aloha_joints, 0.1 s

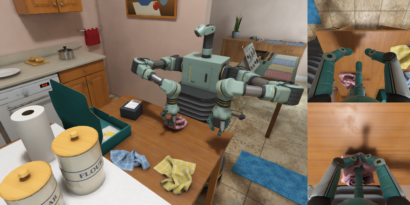R joints 101 14 -105 105 -110 90 2, 440 -4 48, 1 0 -100, -50 -87 -1, 5, tips 0 -6 146, 6 8 147, -13 9 141. L joints 103 56 -92 115 -119 117 51, 434 279 129, 0 0 -100, 86 50 0, 36, tips 0 26 146, 23 -13 147, -23 -13 147. Torso joints 261. Base. Camera 1205 470 710, -68 -54 -50, -61 79 -1
[1.798, 0.970, -1.598, 2.008, -2.077, 2.047, 0.883, 0.26, 0.000, 0.026, 0.146, 0.023, -0.013, 0.147, -0.023, -0.013, 0.147, 1.770, 0.241, -1.828, 1.832, -1.916, 1.570, 0.041, 0.04, 0.000, -0.006, 0.146, 0.006, 0.008, 0.147, -0.013, 0.009, 0.141, 0.261, 0.000, 0.000, 0.000]

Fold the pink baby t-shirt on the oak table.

[1.798, 0.970, -1.598, 2.008, -2.077, 2.047, 0.883, 0.26, 0.000, 0.026, 0.146, 0.024, -0.014, 0.147, -0.023, -0.013, 0.147, 1.815, 0.245, -1.811, 1.876, -1.920, 1.589, 0.073, 0.19, 0.000, 0.022, 0.125, -0.029, -0.017, 0.112, 0.007, -0.004, 0.127, 0.261, 0.000, 0.000, 0.001]
